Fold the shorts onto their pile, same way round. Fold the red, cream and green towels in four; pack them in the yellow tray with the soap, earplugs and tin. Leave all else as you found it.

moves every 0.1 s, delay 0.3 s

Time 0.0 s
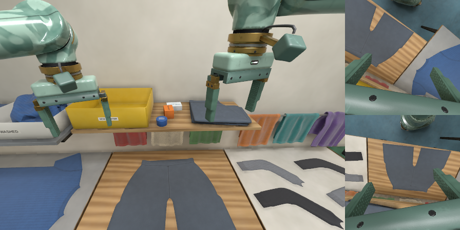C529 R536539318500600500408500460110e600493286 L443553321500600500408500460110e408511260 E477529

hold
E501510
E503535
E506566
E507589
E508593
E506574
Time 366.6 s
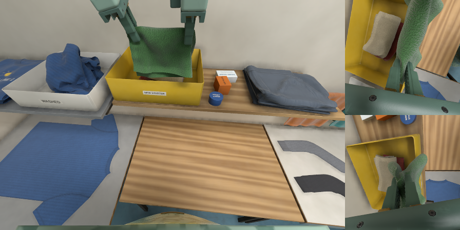C548 R513535351502593536497537407010e573501297 L477535354525591534497536407010e409506292 E500548

R498500530512500499500 L499500531512500499500
R498502531512500500500 L499500531513500499500
R498503531512500500500 L498501530513500499500
R499504532513500500500 L499502530512500499500
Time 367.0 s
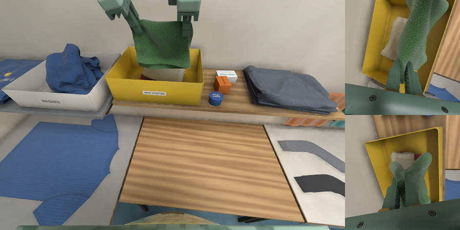C548 R513535364505587550495550414010e569504299 L476534367527584547496549413010e411509295 E500548

R499505531513500499500 L500503530512500499500
R500505529512500499500 L501503528512500499500
R501506527511500500500 L502504527512500499500
R501508525511500500500 L502505525511500499500
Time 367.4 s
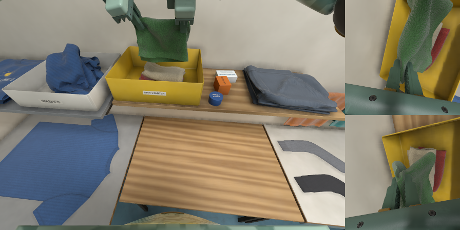C548 R512536377505577563495564423010e567509301 L476535380528575560496563422010e413514297 E500548

R501511524511499499500 L503508524510500499500
R501514523510499499500 L503510523510500499500
R502516522509500500500 L502513522510500499500
R502518521509500500500e497512504 L501514521510500499500
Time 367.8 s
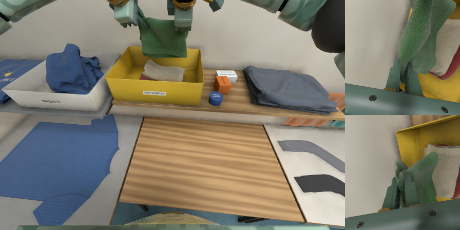C548 R513540389507567574496575434010e565515304 L476538392529565570497574433009e415519300 E500548

R501518519509500500500e497511503 L502515519509500499500
R501516516508500500500 L502513515507499499500
R501513511506500500500 L501510511506499499500
R501508507505500500500 L500506507505500499500
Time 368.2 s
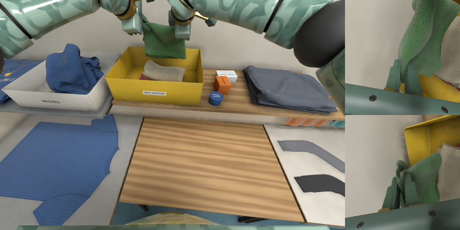C548 R513547398507558581497581442010e564520305 L477543400530556577497582442009e417525302 E500548

R500503503 L500503503
hold
hold
hold
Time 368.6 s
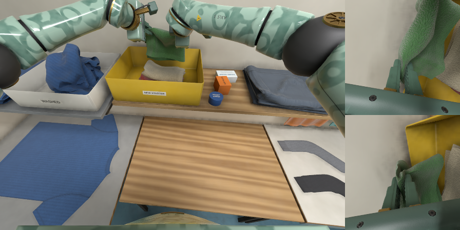C548 R514553404507550586497586450010e563525306 L478548406530549582499586449009e418530303 E500548

hold
hold
hold
L500499499
hold
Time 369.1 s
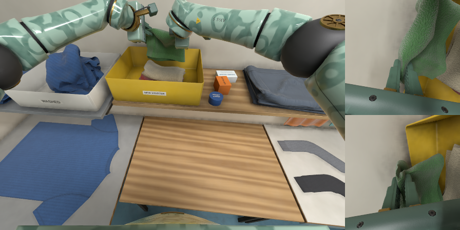C548 R514553404507550586498586450010e562525306 L478548406530549582499586449009e418530303 E500548

hold
hold
R501503500 L500501500
R501506501 L500504501501500500500
R501510502502500500500 L501507502
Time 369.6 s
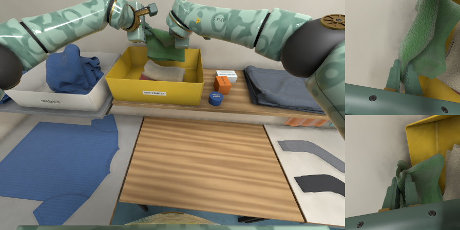C548 R514553404507550586498586450010e563525306 L478548406530549582499586449009e418530303 E500548

R500512502 L501509503502500500500
R500514501 L501510502
R500514501 L500510501
R500513499 L500511499
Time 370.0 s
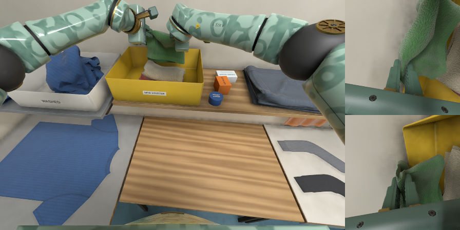C548 R514557404507549587498587451010e563528307 L478551407530548582498587450009e419532304 E500548

R500511497500500500500 L500509497500500501500
R500510491498500500500 L499508491497500501500
R500509485496500500500 L499508485495500501500
R499508481494500500500 L498508482494500500500
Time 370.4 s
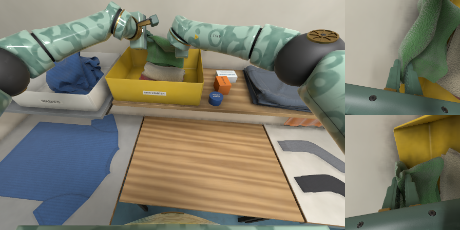C548 R514563404507550587498587451010e563531307 L478556407530548583498587450009e419535304 E500548

R499509481493500500500 L499509481493500500500
R499511484493500500500 L498510483493500501500
R499513486492500501500 L499512485492500501500
R499513486491500501500 L499513486491500501500
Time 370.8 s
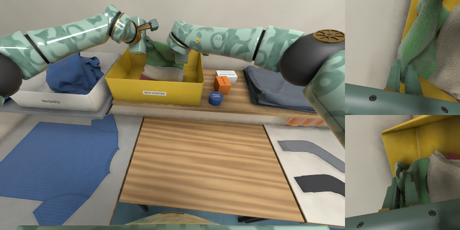C548 R514567398507556582498583444010e566530307 L477560401530555578498582443009e415534303 E500548

R499513485491500501500 L499513486491500501500
R499513485491500500500 L499513485490500501500
R499513485490500500500 L499513485490500501500
R499511486489500501500 L499511486490501501500
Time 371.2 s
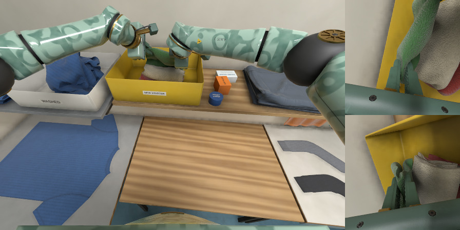C548 R513573392506565575497576435010e567530307 L477565395529564572497575434009e413533302 E500548

R499509488489500501500 L499509488490501501495
R500507490491500501500 L499507490491500501500
R500504492493500500500 L500505492493500500500
R500502495 L500502496496500500500
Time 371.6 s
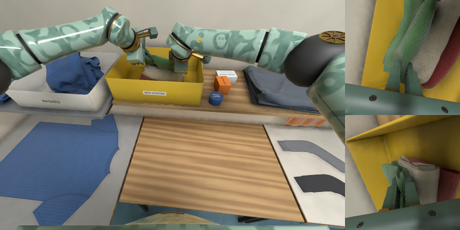C548 R513578386505576565496565425010e568531307 L476570389528573562496565424009e412533301 E500548

R499500498498500500500 L500500498497500500500
hold
hold
R500499499499500500500
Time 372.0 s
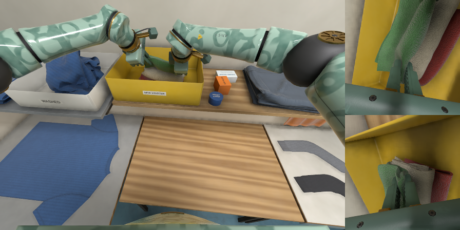C548 R512579384505579561496561421010e567531307 L476571387528577557496560420008e413532302 E500548

hold
hold
hold
R501500499500500500530 L500499499500500500528
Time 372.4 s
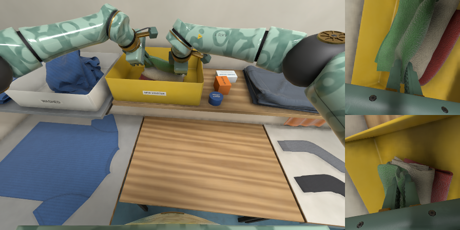C548 R512579384505580560496561421010e567530307 L476571387528577557496560420008e413532302 E500548

hold
hold
hold
hold
hold
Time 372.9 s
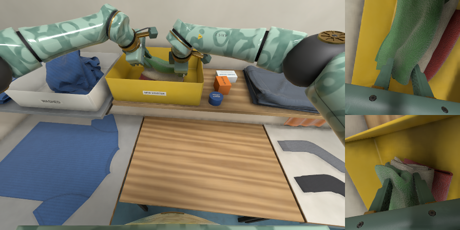C548 R513579384505580560496561421040e567531307 L476571387528577557496560420036e413532302 E500548

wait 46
R499499499498500500500 L500499499498500500500
R499498498495500500500 L500499498496500501500
R499496496493500501500 L500498496493500501500
R500495494490500501500 L500497493490500501500
R500494492488500501500 L499495491488500501500
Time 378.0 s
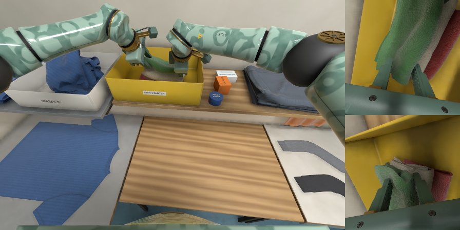C548 R512579384505581559496559419040e566530307 L476571387528579555495558419036e414531302 E500548

R499493489487500501500 L499493490487500501500
R499491486487500501500 L499492486487500501500
R498489484489500500500 L499490484489500501500
R499488483490500500500 L499489483490500501500
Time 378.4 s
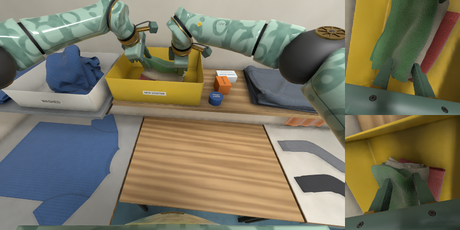C548 R512577382504589545495546411040e562528307 L476570384527586543495545411036e419528303 E500548

R499488484491500500500 L498489484491500501500
R500486487494500500500 L498489487494500501500
R500486489497500500500 L499489489496500501500
R500484491498501500500 L500489491
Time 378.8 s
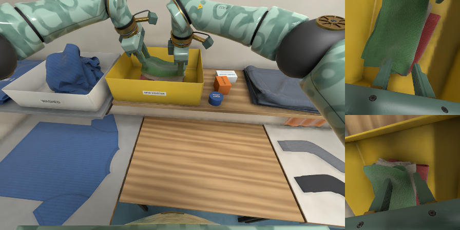C548 R511572375503595530494530405040e560524306 L476566378526592528494530405036e421523303 E500548

R499483491498501500500 L500488491498500500500
R499482492499500500500 L499487492
R500483493 L499487493
R500483495 L499487495
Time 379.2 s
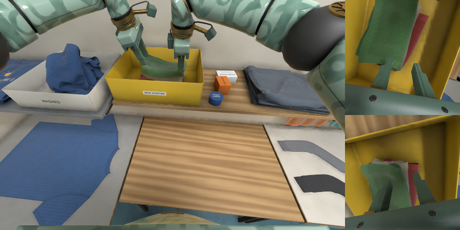C548 R511566371503597525494525404040e560519305 L475561374525594523494525403036e421520302 E500548

R500483495 L500487495501500500500
R500484495 L500488495
R500486496501500500500 L500489496
R500490497 L500491497
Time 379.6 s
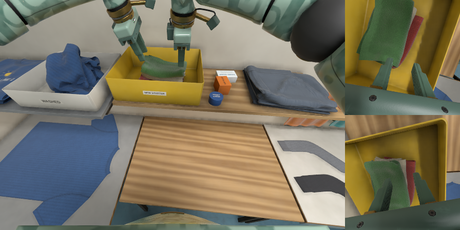C548 R511559368502597525494525403040e560515304 L475556371525594523494525403036e419517301 E500548

R500493499 L501495498
R500496499 L500497499
L500499500
hold
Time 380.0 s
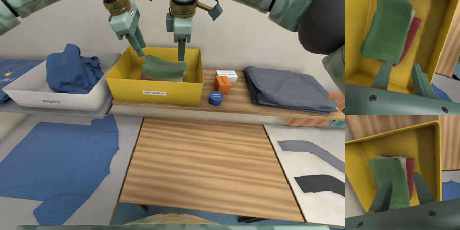C548 R511554367502597526494526404040e560512303 L475552370525594523494525403036e419515300 E500548

hold
R505500500500500500538 L498499494501500501500
R510500500499500500500 L496500488500499501500
R516500500498500500500 L492499482500499502500
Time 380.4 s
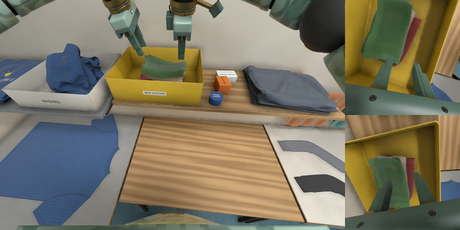C548 R511553367502597526494526404040e560512303 L475552370525594523494525403036e419515300 E500548

R520500500498499500500 L489499477500499503500
R524500500498499500500 L487499472499498503500
R527500500497500500500 L486500469499498503500
R527501500496500500500 L485500468499498504500
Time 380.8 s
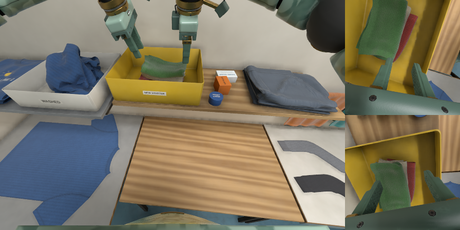C548 R517553367502597524494524403078e565512303 L472551363522595524495526404036e413514297 E500548

R527501501497499500500 L484500467499498504500
R525501501497499500500 L484500467498499504500
R525500501497500500500 L484501467498499504500
R524501501497500500500 L484501468499498503500
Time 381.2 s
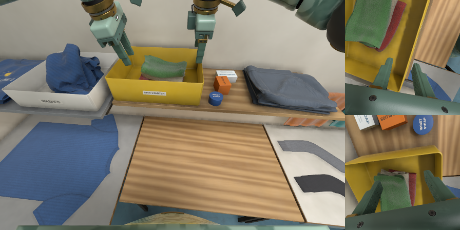C548 R528554368502598519495519402078e573512302 L466552350517596524497525403036e402512291 E500548

R523501501497499500500 L483501468499498503500
R521501501 L483501469499498504500
R522500501498500500500 L483503468498498504500
R521501501498500500500 L484504469498499503500
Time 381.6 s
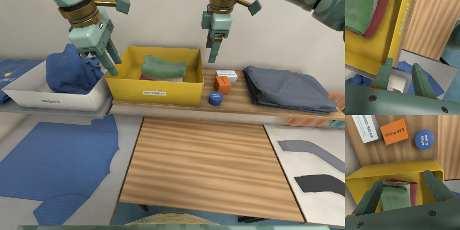C548 R538554368501599515496515401078e578513302 L459552337512597523498524403036e393511284 E500548

R520501501498500500500 L483506469499499503500
R519501501498500500500 L482507469499498504500
R518501501498499500500 L483507470499498504500
R517501501498499500500 L484507473499498503500
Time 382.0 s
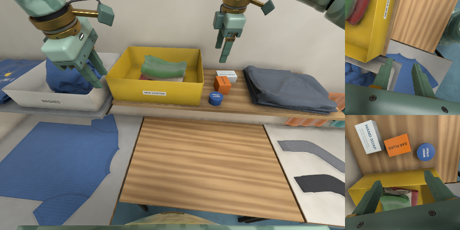C548 R547555369501599512496512401078e582513301 L452554323506597522499523403036e385512276 E500548

R514501500498500500500 L486506476499499503500
R510501500 L489505482
R506501500499500500500 L493504487499499502500
R503500500 L496501493
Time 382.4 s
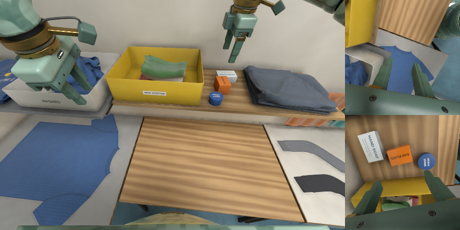C548 R554556369501600509497509400078e585513300 L445557312501598522500522402036e379514269 E500548

L499500498
hold
hold
hold
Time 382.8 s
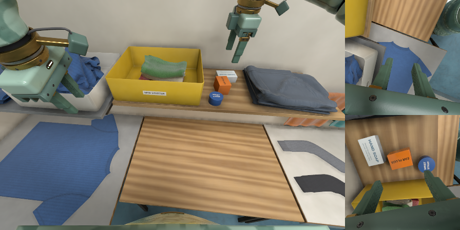C548 R556556370500600508497508400078e585513300 L443558308499598521500521402036e378514267 E500548

R501500499 B500500501
R503500498 B500500502
R505499497500501500500 B501500504
R506499497 B501499506
R507500496500502500500 B501499508
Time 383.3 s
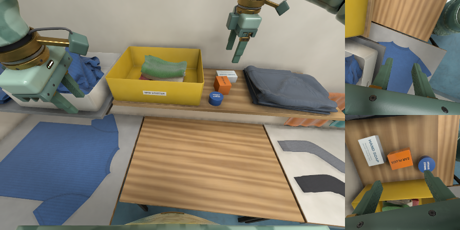C548 R557556369501600508497508400078e586514300 L443558308499598521500521402036e378514267 E500548

R509500495500502500500 B501499510
R511499493500502500500 B501499511
R512499492500503500500 B501499513
R513500491500503500500 B501499514
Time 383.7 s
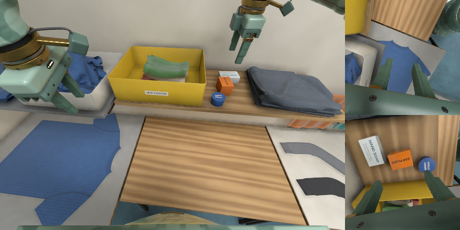C548 R560556368501600508494508400078e589513298 L443558308499598521500521402036e378514267 E500548

R514500491500503500500 B502498515
R515499490500504500500 B502498516
R517499489500504500500 B502498518
R518500488500504500500 B502498520
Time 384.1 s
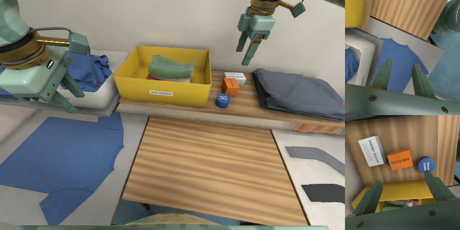C548 R565556365501600508490508401078e596513296 L443558308499598521500521402036e378514268 E500548

R518500487500504500500 B502498521
R518500486499504500500 B503498521
R519499485499504500500 B503498522
R520499485500505500500 B503498523
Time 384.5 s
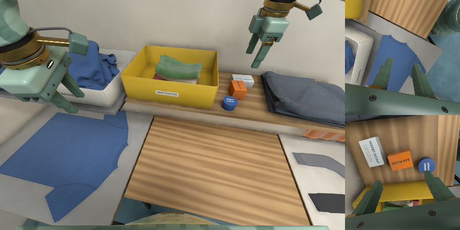C548 R573556360502600509484509402078e603513291 L443558308499598521500521402036e378514267 E500548

R520500484500505500500 B502498524
R520500483500505500500 B502498524
R520499482500505500500 B503498524
R520499482499505500500 B503498525
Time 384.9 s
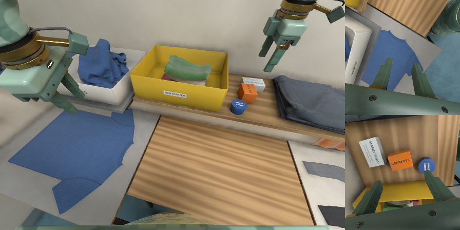C548 R581556353502600508477508403078e612514285 L443558308499598521500521402036e378514267 E500548

R519500483499505500500 B503498525
R518500482500505500500 B503498525
R518499481500505499500 B503497525
R519499481500505499500 B502497525
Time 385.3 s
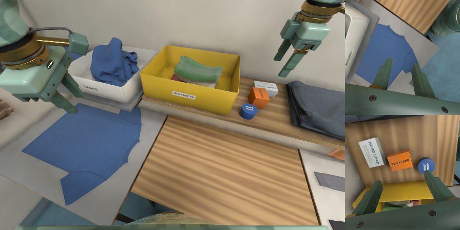C548 R589556346502600507470508405078e619515278 L443558308499598521500521402036e378514267 E500548

R518500481499505500500 B502498524
R517500481499504500500 B503498523
R515500482500504500500 B503498522
R515499482500505500500 B503498522
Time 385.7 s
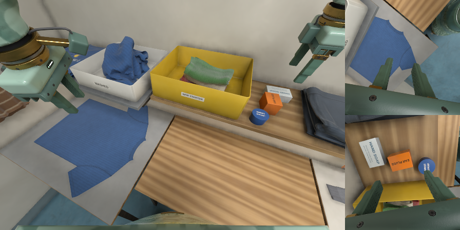C548 R597556338504600508463508407078e625517270 L443558308499598521500521402036e378514268 E500548

R515500482500505500500 B502498521
R514499482500504500500 B502498521
R512499483499503500500 B502498520
R511499485499503500500 B502498518
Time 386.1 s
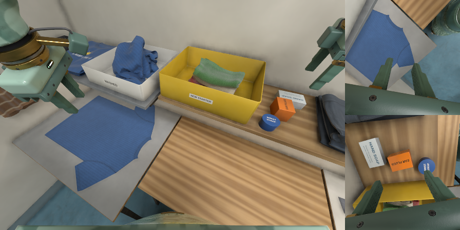C548 R604556330504600507457508410078e631519262 L443558308499598521500521402036e378514267 E500548

R510500487500504500500 B502498516
R509500487500504500500 B502499515
R508500487500503500500 B502499514
R507500488500502500500 B501499513
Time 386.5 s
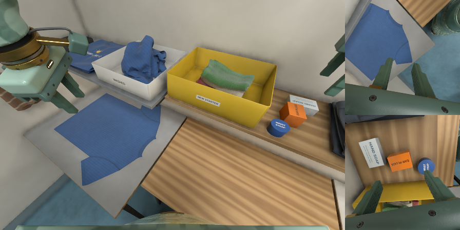C548 R609556324504600507453508412078e634521256 L443558308499598521500521402036e378514267 E500548

R506500490500502500500 B501499511
R505499492 B501499509
R505499493499501500500 B501499507
R504500495500501499500 B501499506
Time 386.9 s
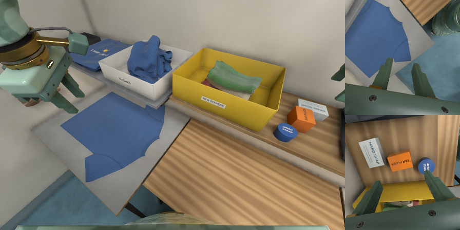C548 R612556319504600507449508414078e636524252 L443558308499598521500521402036e378514268 E500548

R502500497500501499500 B500500504
R500499498500501500500
R500499498
hold
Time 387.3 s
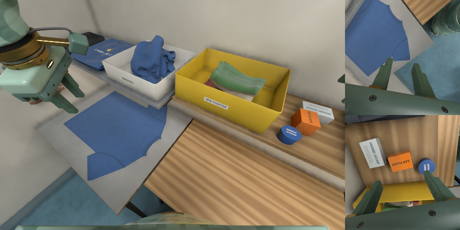C548 R613556317505600507448508415078e636525250 L443558308499598521500521402036e378514267 E500548

hold
hold
hold
hold
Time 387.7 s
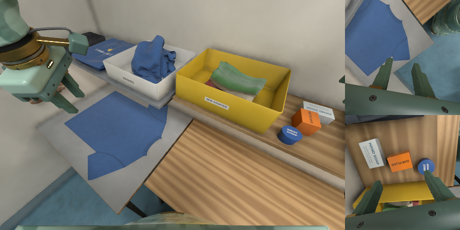C548 R613556317505600507447508415078e637525250 L443558308499598521500521402036e378514268 E500548

R503501502
R508502505
R513504508499500501500
R516506510498500501500
R518509512498499501500
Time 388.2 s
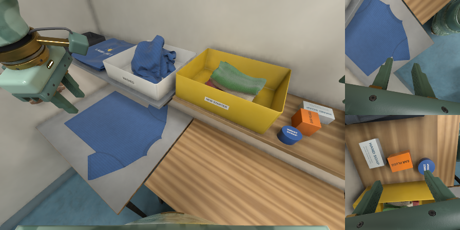C548 R614556317505600507448508415078e637525250 L443558308499598521500521402036e378514268 E500548

R520511514499499501500
R520512514499499501500
R519513514499499501500
R518515513498500501500
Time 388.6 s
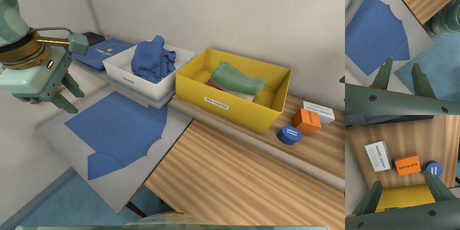C548 R622559322503600504448505415078e636525253 L443558308499598521500521402036e378514268 E500548

R517515513499500501500
R517517512
R516518511500500500500
R513518510499500500500
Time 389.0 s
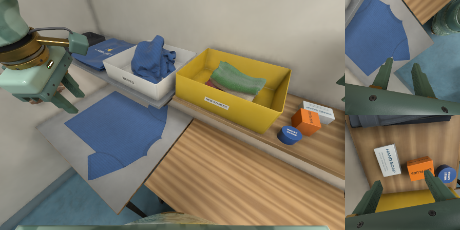C548 R630566328501600501449501414078e635525257 L443558308499598521500521402036e378514268 E500548

R511517509
R508513506
R505509504
R502505501
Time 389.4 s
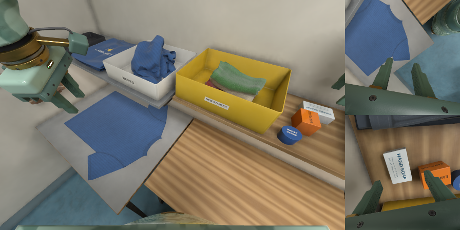C548 R636574332500600500449500414078e633527261 L443558308499598521500521402036e378514268 E500548

hold
hold
hold
R500503500500500501500
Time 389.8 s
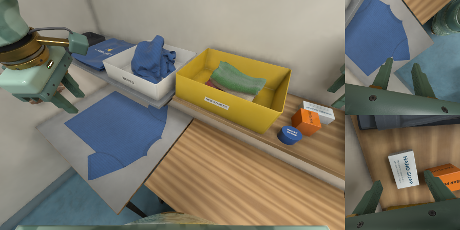C548 R638577334501600500449500414078e633528262 L443558308499598521500521402036e378514268 E500548

R500508499
R500513499
R500517499500499500500
R499520499
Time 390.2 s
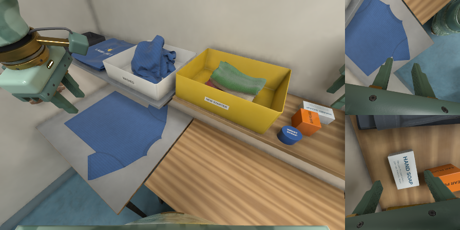C548 R638579334500600500449500414078e633529262 L443558308499598521500521402036e378514267 E500548

R499520499
R499520499
R499519499
R500515499500500501500
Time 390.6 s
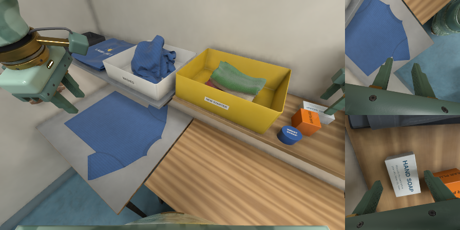C548 R638587333500600500450500414078e634532261 L443558308499598521500521402036e378514267 E500548

R500510499
hold
R500501500
hold
